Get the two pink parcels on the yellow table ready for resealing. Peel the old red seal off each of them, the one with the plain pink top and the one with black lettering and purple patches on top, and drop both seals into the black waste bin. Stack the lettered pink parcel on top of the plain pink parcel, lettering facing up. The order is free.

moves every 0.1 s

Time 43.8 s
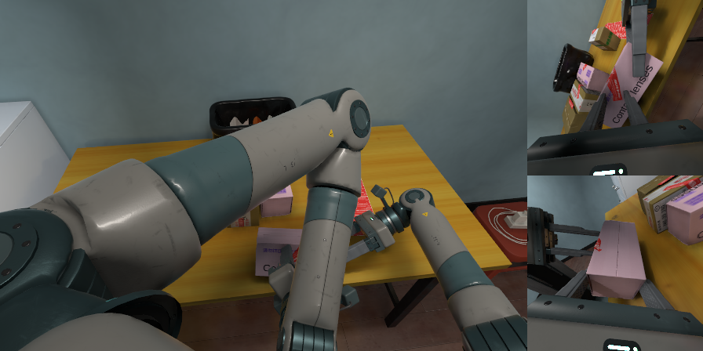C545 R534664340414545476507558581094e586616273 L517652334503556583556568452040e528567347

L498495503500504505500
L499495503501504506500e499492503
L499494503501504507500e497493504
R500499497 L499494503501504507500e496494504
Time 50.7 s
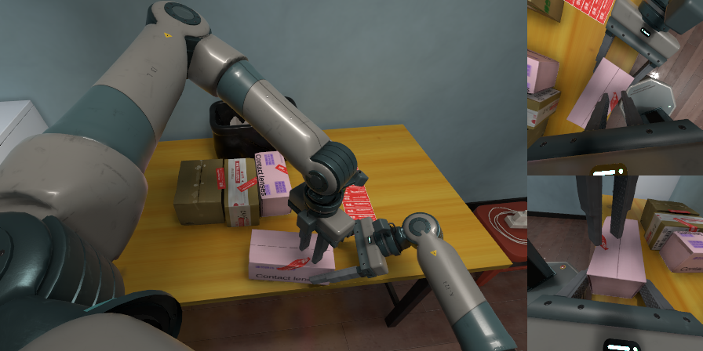C545 R530668339418557506507500600093e594632251 L527647333500600500561500421030e463545376

hold
hold
hold
R500498498500500500514
R499498498500500500506
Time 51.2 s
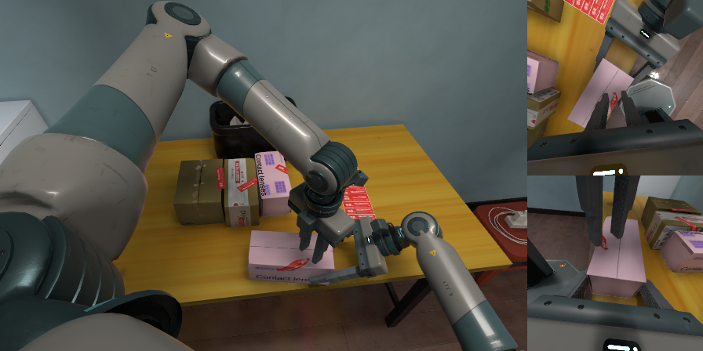C545 R530668339419558506507500600095e595631251 L527647333500600500561500421030e463545376

hold
R500500499
hold
hold
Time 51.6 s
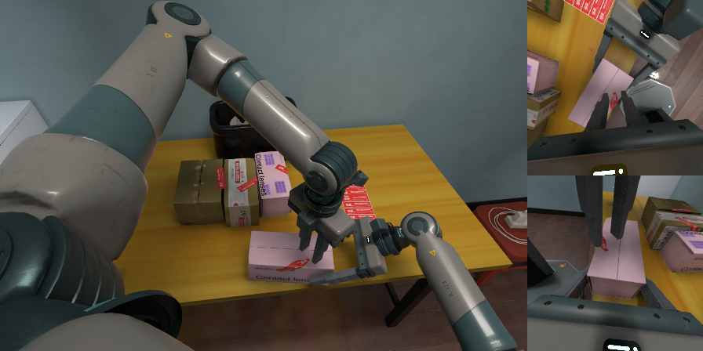C545 R530668340419558506507500600099e594631251 L527647333500600500561500421030e463545376

hold
R500499498500500500460
R500499498500500500460
R500499498500500500490
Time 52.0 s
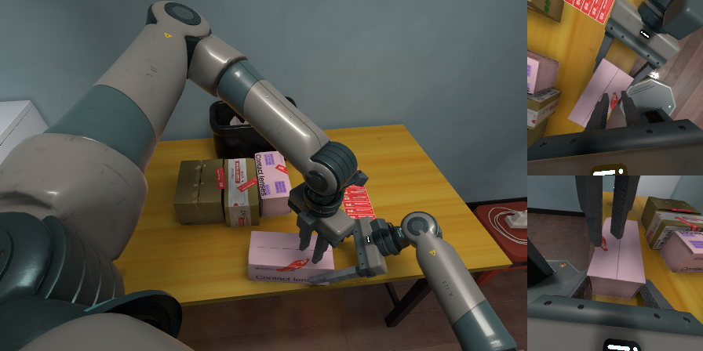C545 R530668340419558506507500600093e595631251 L527647333500600500561500421030e463545376

R500499499500500500490
R500499499500500500490
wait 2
L496507497500507500497
L493515495500513500500
L492519495500514500500
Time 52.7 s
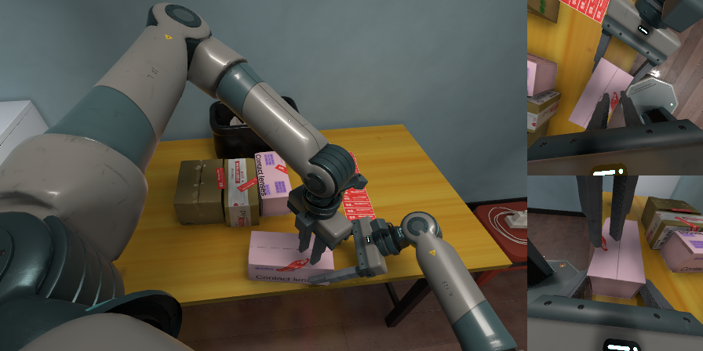C545 R530668340419558506507500600093e594631251 L526650333500600500556500417027e462547376

L495515496501510500500
L498511498
L499508498
hold
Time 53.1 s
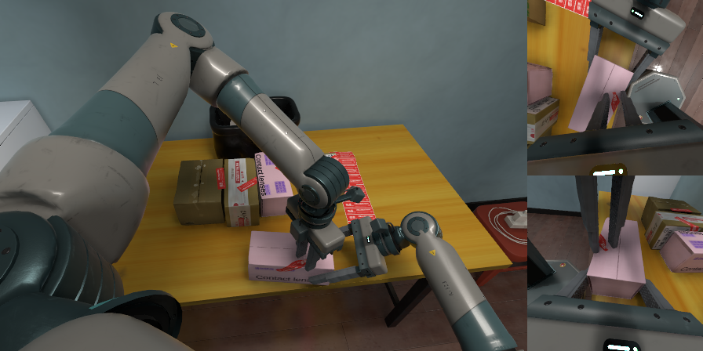C545 R530668340419558506507500600093e594631251 L525654332500600500548500412027e463550376

L500502499500500500500
hold
hold
hold
L500502499500500500497
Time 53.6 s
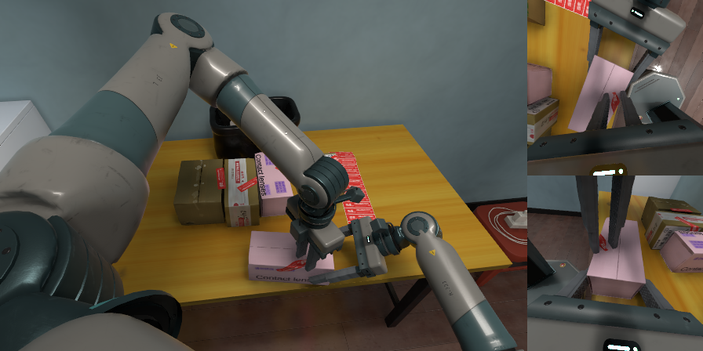C545 R530668340419558506507500600093e595631251 L525654332500600500548500412027e463550376

hold
L500501499500500500497
hold
L500501499500500500497
